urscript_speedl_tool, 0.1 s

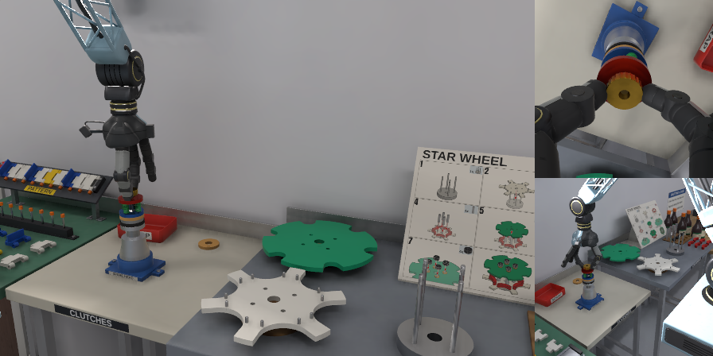R -323 378 1145, 1 100 0, 0 0 100, 30, tips 0 -27 176, 30 107 171, 0 26 177, -30 99 175. Base. Camera 595, 0 29 96, 100 -1 0

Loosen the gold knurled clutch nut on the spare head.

speedl(in_tool([0.001, 0.012, -0.001, -0.04, -0.04, -1.74]), a=5)
rq_move(229)
set_thumb([0.000, 0.000, 0.000])
set_index([0.000, 0.000, 0.000])
set_middle([0.000, 0.000, 0.000])
set_ring([0.000, 0.000, 0.000])
set_base([0.000, 0.000, 0.00])
